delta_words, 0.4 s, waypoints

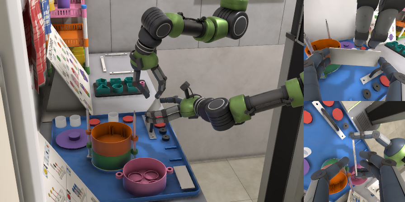R 12 561 1169, 25 97 -8, 91 -26 -32, 22, tips 0 -20 145, 12 19 147, -12 19 147. L 27 606 1147, -91 26 32, 33 0 95, 106, tips 0 62 146, 12 -61 147, -12 -60 147. Base. Camera 761, 1 45 89, 100 -2 0

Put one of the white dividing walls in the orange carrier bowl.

R right 7 down 24 near 1 tipaway 1 open 1t500500500i500500500m500500500 L right 0 close 15t500492502i500506501m500507501 B500500500
